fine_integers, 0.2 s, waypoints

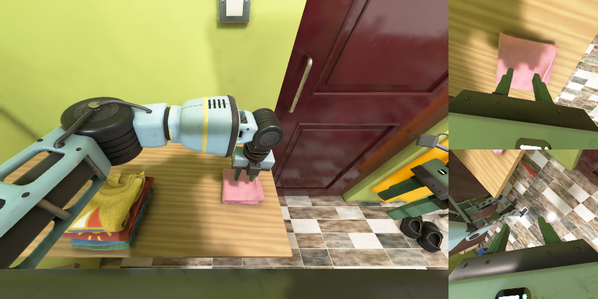R 329 -393 145, -6 48 -88, 78 -52 -34, 60. L 451 -66 66, 0 13 -99, 0 -99 -13, 41. Base. Head 0 48. Camera 187 0 494, 67 0 -74, 0 -100 0
32868,-39316,14536,-23836,-11761,-2172,5977,45079,-6579,6581,-30147,-46,56,4053,0,0,0,6,8361

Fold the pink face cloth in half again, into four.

34130,-38916,13515,-23335,-10153,-2607,5977,45107,-6112,6382,-30338,-48,56,4053,-3,11,2,5,8342
